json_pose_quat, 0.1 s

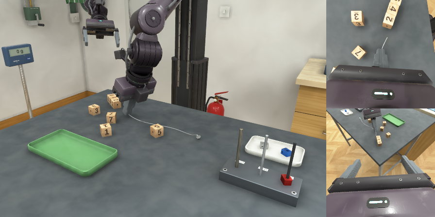R 385 -83 166, 49 69 -52, 84 -53 10, 110. L 559 233 21, -7 -45 -89, -99 16 -1, 0. Camera 1057 782 334, -71 -59 -39, -64 77 0
{"right": {"position": [0.385, -0.083, 0.166], "rotation": [0.199, -0.752, -0.443, -0.445], "gripper": 0.110}, "left": {"position": [0.559, 0.233, 0.021], "rotation": [0.177, 0.628, -0.742, 0.153], "gripper": 0.000}}

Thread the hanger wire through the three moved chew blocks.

{"right": {"position": [0.384, -0.083, 0.166], "rotation": [0.199, -0.752, -0.443, -0.446]}, "left": {"position": [0.556, 0.226, 0.024], "rotation": [0.175, 0.673, -0.697, 0.173]}}
